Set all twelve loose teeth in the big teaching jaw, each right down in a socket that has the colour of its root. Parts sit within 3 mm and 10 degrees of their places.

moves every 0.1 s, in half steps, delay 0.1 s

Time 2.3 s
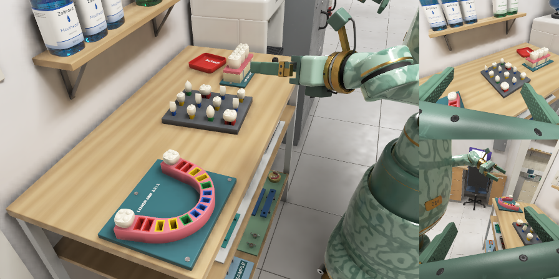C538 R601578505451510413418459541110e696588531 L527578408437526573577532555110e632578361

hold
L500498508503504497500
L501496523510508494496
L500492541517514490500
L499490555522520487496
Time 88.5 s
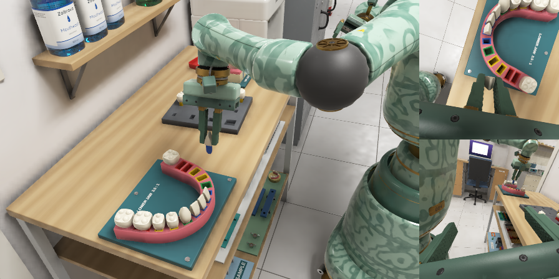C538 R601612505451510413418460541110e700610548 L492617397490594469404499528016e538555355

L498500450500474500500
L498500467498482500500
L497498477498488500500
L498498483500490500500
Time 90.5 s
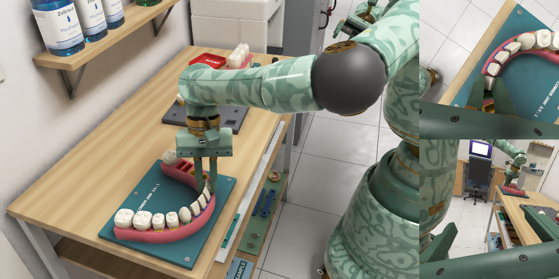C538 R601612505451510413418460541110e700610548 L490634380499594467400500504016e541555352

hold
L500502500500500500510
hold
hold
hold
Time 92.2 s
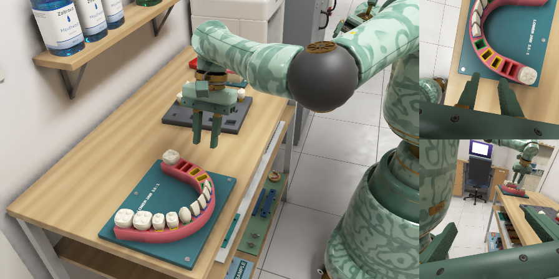C538 R601612505451510413418460541110e700610548 L490621405484594471411499546031e534558359

L499504582500540500500
L501506581500540500500
L499506580500540500504
L499504582500540500500
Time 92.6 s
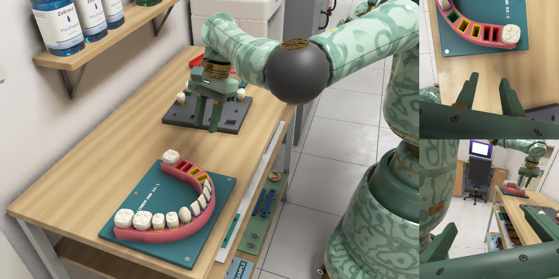C538 R601612505451510413418460541110e700610548 L490622422476594476428500570035e527560368

L500504584500540502500
L501504582500540502500
L501504582500540500503
L501504582502540500500
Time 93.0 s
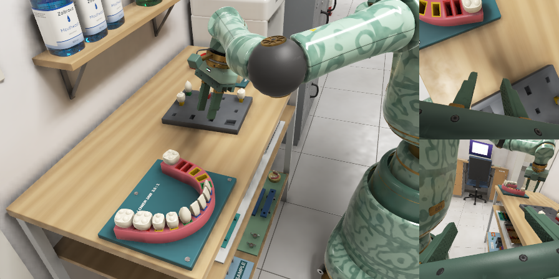C538 R601612505451510413418460541110e700610548 L490623440470594483451500587039e522562378

L501504582502540500500
L501504582500540502500
L501504582500540502504
L501504582500540500500
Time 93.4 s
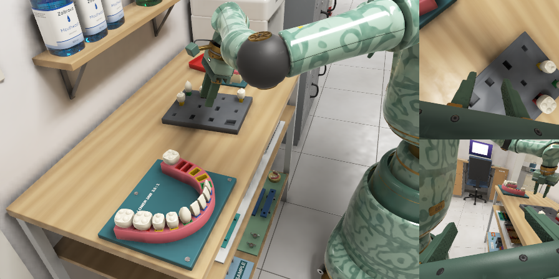C538 R601612505451510413418460541110e700610548 L490624457466594493479500598042e518565389

L503504583502540500500
L505504583502540500500
L504504579500538500503
L502504570500534500500
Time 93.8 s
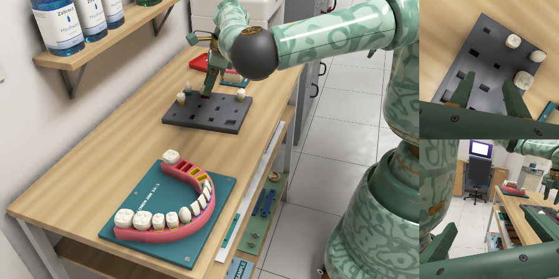C538 R601612505451510413418460541110e700610548 L490626474465594503507500600046e516566401

L502502558501528502500
L501500539501520502500
L502500525502514500500
L501500521500510500500
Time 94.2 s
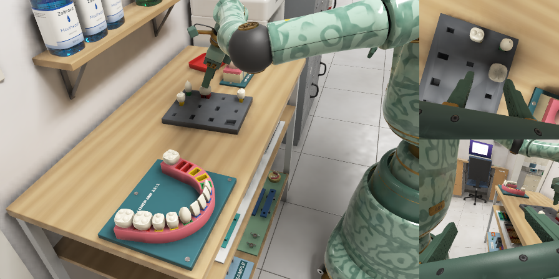C538 R601612506451510413418460541110e700610548 L490626487466594509528500596049e516567409

L502500519500508500500
L501500513500506500500
hold
hold
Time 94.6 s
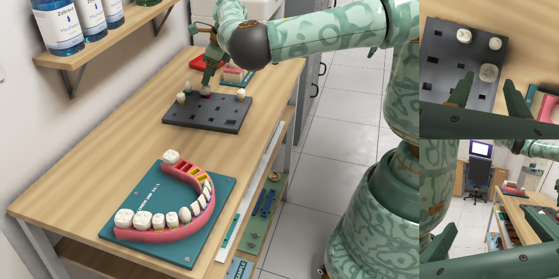C538 R601612506451510413418460541110e700610548 L491627491467594512534500594049e516568412

hold
hold
L489520502
L483540504
L487550503
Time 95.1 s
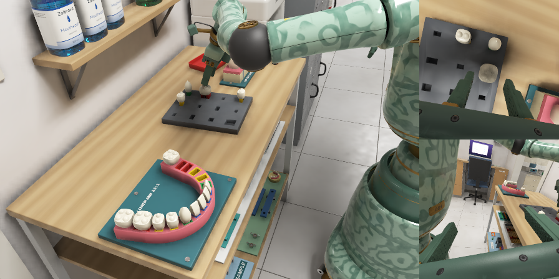C538 R601612505451510413418460541110e700610548 L490628491467594512534500594049e516569412

L494542501
L500528500
L500512498
hold
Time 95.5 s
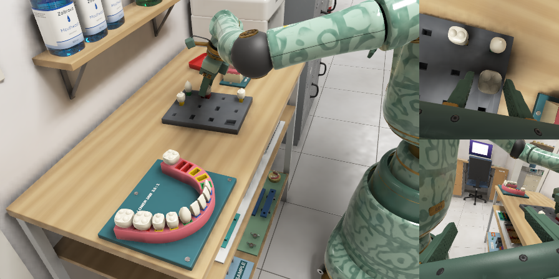C538 R601612505451510413418460541110e700610548 L488637491467594512534500594049e517573414

L500500498
hold
L500500500500500500460
L500498500500500500460
L502498500500500500460
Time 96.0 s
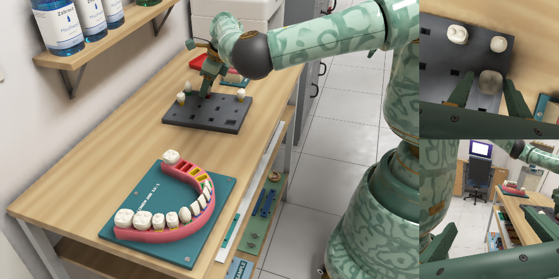C538 R601612505451510413418460541110e700610548 L488638491467594512534500594044e517574414

L502498500500498500490
L500498500502500500490
L500498500502500500490
hold
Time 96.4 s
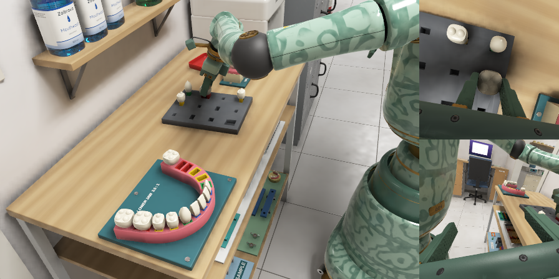C538 R601612506451510413418460541110e700610548 L488637491467594512534500594034e517574414

hold
hold
hold
L500470498
L501440496
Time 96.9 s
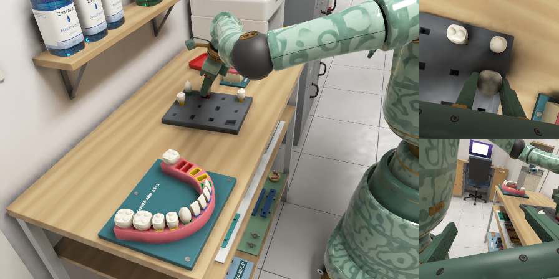C538 R601612505451510413418460541110e700610548 L488637491467594512534499594034e517574414

L500412490
L501406478498502500500
L497426446498506500500
L492456412500508500500
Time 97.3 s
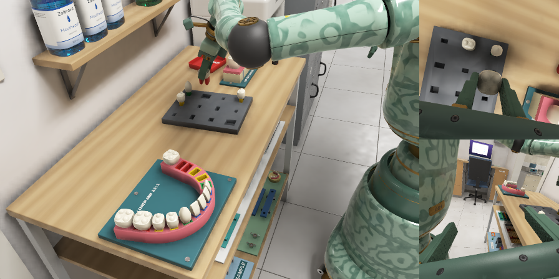C538 R601612506451510413418460541110e700610548 L488620488467593513535500594034e516566410

L491484393500508500500
L492496389500508500500
L492500389498510500500
L492498389498510500500
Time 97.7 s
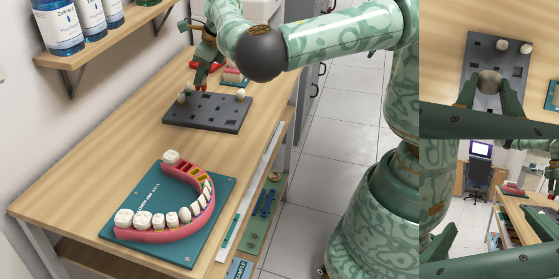C538 R601612505451510413418460541110e700610548 L486616466467593515540499591034e518562390

L492498387500510500500
L492500387500510500500
L490500389500510500500
L492500389498508500500
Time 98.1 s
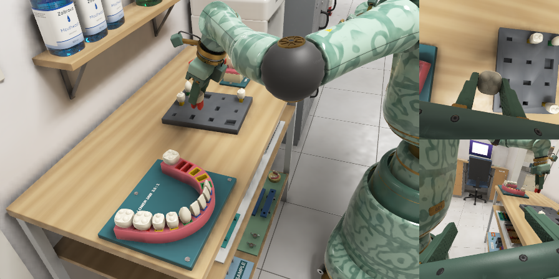C538 R601612505451510413418460541110e700610548 L484616443469593517547500588034e527559369

L492498387498508500500
L492498389500510500500
L492498389500510500500
L491500391500508500500e560484449
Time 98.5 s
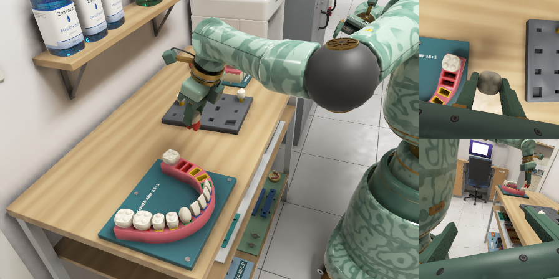C538 R601612505451510413418460541110e700610548 L482616420470593519553500585034e539555353

L493500408500506500500
L496500433498506500500
L497500452
L498498467500502500500
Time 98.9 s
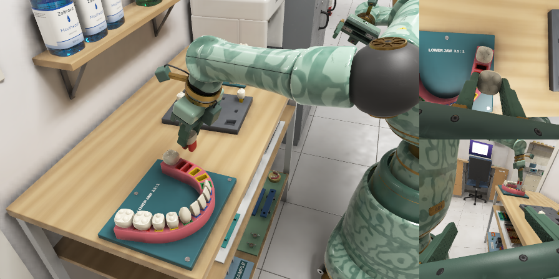C538 R601612505451510413418460541110e700610548 L480616403471594520557500582034e550552345

L500498484
hold
L500500500
hold
L498502500
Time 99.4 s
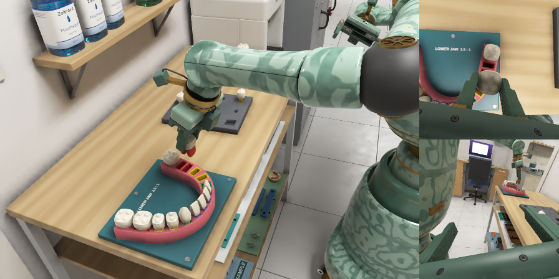C538 R601612505451510413418460541110e700610548 L480616400471593521557500582034e552551343

L490518508498502501500
L480536514
L480546514
L488544507
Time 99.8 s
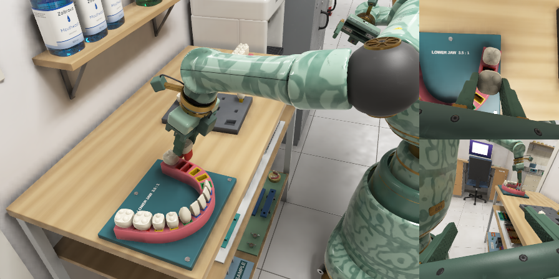C538 R601612505451510413418460541110e700610548 L477622401471594520558501581034e549552345

L497542503
L500538502
L500536500
L500532500
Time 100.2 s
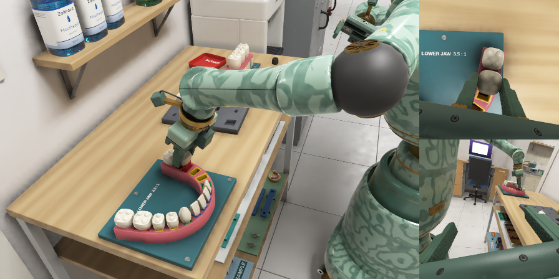C538 R601612505451510413418460541110e700610548 L476631402471594520558501581034e545553348

L500520500
hold
hold
L502502500500500500511
hold
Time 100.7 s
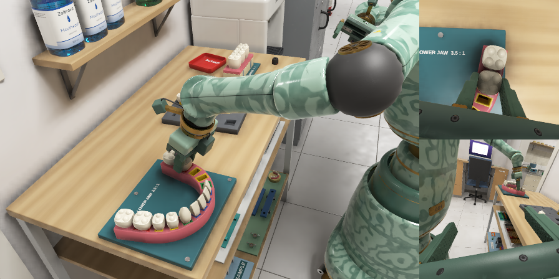C538 R601612505451510413418460541110e700610548 L476634402471594520558501581034e544554348

L500500500
hold
L500492500
L500468500
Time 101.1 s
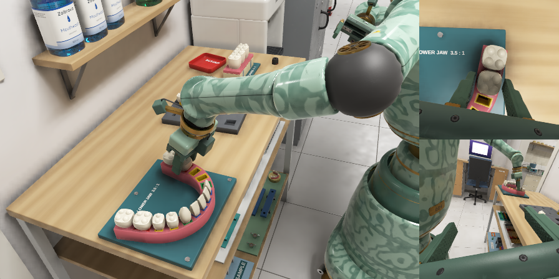C538 R601612505451510413418460541110e700610548 L476634402471594520558501581045e544554349

L501442504
L499432529500498498500
L498440559500494498500
L495468589500492500500
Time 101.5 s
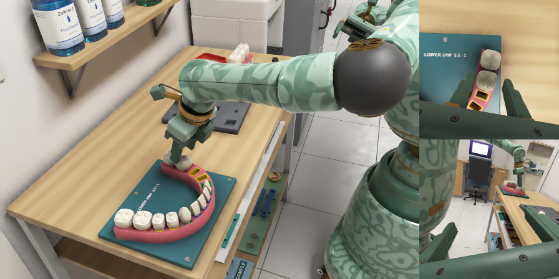C538 R601612505451510413418460541110e700610548 L476625404471594520558500582045e545553348

L493494607500490500497
L493510614500488500497
L493512616500488500500
L495510616502488500500e439518582
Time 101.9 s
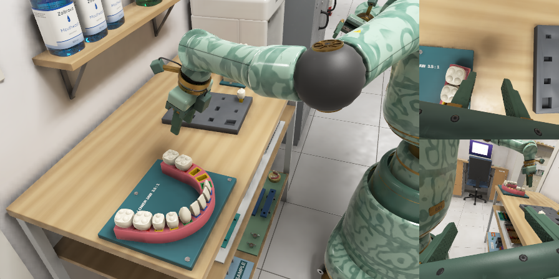C538 R601612505451510413418460541110e700610548 L475621425470594518552500586042e535557358

L494508618502488500500
L493508616500488502500
L493512616500488500500
L493510614502490500500
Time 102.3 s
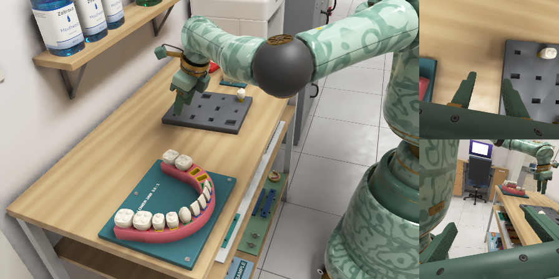C538 R601612505451510413418460541110e700610548 L474624449468594515544501590042e523561376

L494508612502490500500
L496508602500490502500
L496508583500492502500
L499504557500494500500
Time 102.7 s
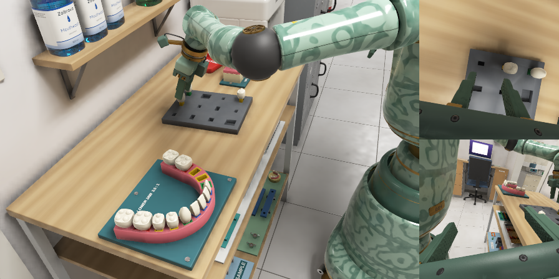C538 R601612505451510413418460541110e700610548 L472626472467594512537501593042e516564398

L498500534
L500500516
L501500504501500502500
hold
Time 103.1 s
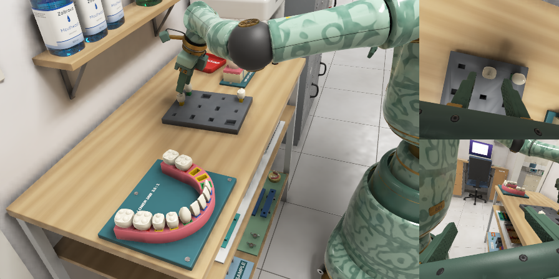C538 R601612505451510413418460541110e700610548 L472627481467594511534501594042e516565407

hold
L489520503500500498500
L482540506500498498500
L487550503
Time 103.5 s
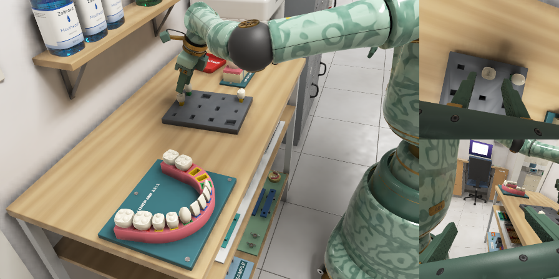C538 R601612505451510413418460541110e700610548 L471628481466593512534500594042e516566408

L494544501502500500497
L499528498
L500512500
hold
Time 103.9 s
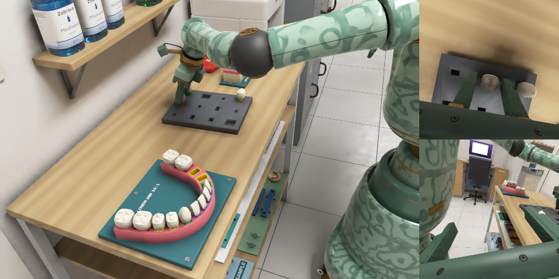C538 R601612505451510413418460541110e700610548 L469637482467594512534499594039e517571410

hold
L500498498500500500461
hold
hold
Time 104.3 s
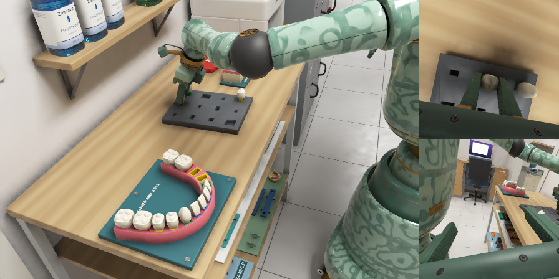C538 R601612505451510413418460541110e700610548 L469637482467594512534499594026e517571410

hold
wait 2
L502472500
L502442499
L502414492
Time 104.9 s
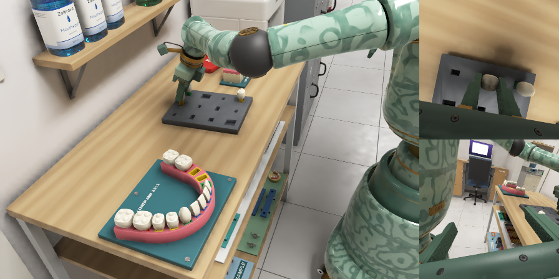C538 R601612506451510413418460541110e700610548 L469634482467593513534499594025e516570410

L505408481500502500500
L510424451500508500500
L518454418498512500500
L521480398498514500500
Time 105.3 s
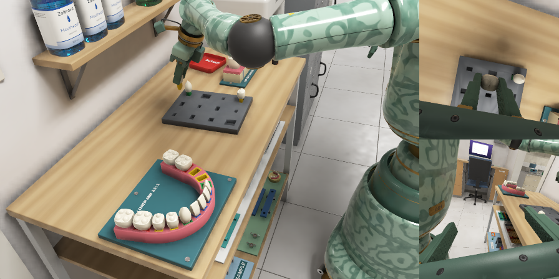C538 R601612506451510413418460541110e700610548 L470618475467593514537500593025e515562403

L521494394500516500500
L522500392500516500500
L522502392499516498500
L520500390499516498500
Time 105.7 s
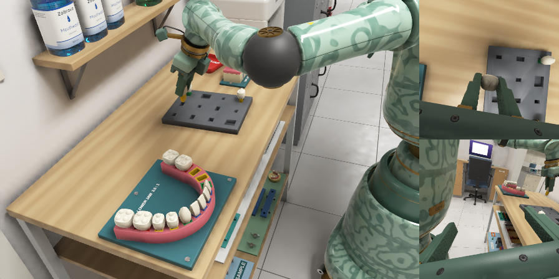C538 R601612505451510413418460541110e700610548 L475616453468593517547500588025e521560380

L522500390500514500500
L522500392500514500500
L521500394500516500500
L521500394498516500500
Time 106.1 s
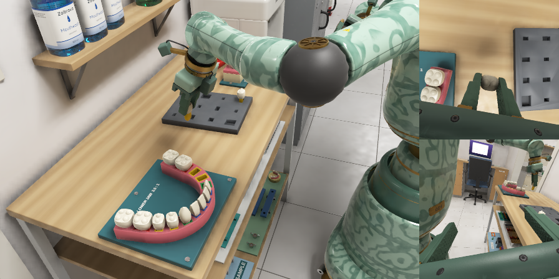C538 R601612505451510413418460541110e700610548 L479616431471593520556500583025e532557361

L521500394498514500500
L521500394500514500500
L521500396500516500500e569488451
L519498414500514500500
